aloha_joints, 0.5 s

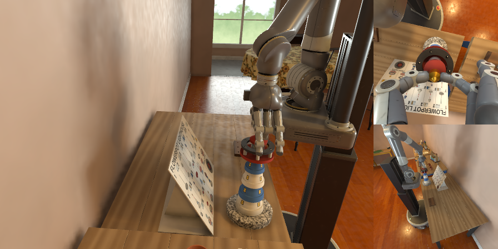R joints -29 -5 37 133 -12 59 -65, 194 316 338, 0 0 -100, -39 92 0, 21, tips 0 -26 158, 30 103 173, 0 18 160, -30 102 173. Torso joints 780. Base. Camera 157 1155 759, 29 -85 -43, -94 -33 1
[-0.504, -0.082, 0.644, 2.326, -0.212, 1.031, -1.137, 0.14, 0.000, -0.026, 0.158, 0.030, 0.103, 0.173, 0.000, 0.018, 0.160, -0.030, 0.102, 0.173, 0.780, 0.000, 0.000, 0.000]

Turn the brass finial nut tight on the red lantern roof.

[-0.440, -0.085, 0.704, 2.326, -0.203, 1.031, -0.183, 0.04, 0.000, -0.019, 0.156, 0.030, 0.095, 0.176, 0.000, 0.011, 0.157, -0.030, 0.094, 0.176, 0.780, 0.000, 0.000, 0.000]
